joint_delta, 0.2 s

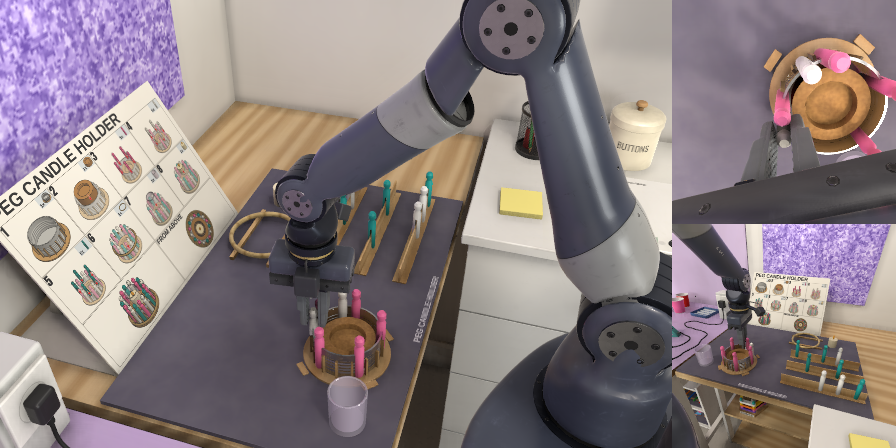R joints -22 34 100 1 46 78, 430 153 877, 0 1 -100, -83 -56 0, 15. Torso joints 480. Base. Camera -78 623 1567, 56 -57 -60, -72 -70 -1

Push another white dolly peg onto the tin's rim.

R500502501499497501508 B500500500
